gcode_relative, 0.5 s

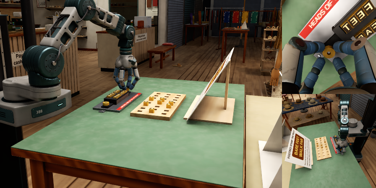R 286 432 46, 0 0 -100, -98 -20 0, 31, tips 0 -25 157, 25 0 158, 0 25 157, -25 0 157. Base. Camera 1077 -753 400, -49 83 -27, 86 51 0

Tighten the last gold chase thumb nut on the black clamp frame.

G91 G1 X0.1 Y0.0 Z-7.6 A0.0 B0.3 C45.9 S23.9
M100 (thumb) 0.0 4.1 0.0
M100 (index) -5.1 0.0 0.0
M100 (middle) 0.0 -3.6 0.0
M100 (ring) 3.8 0.0 0.1
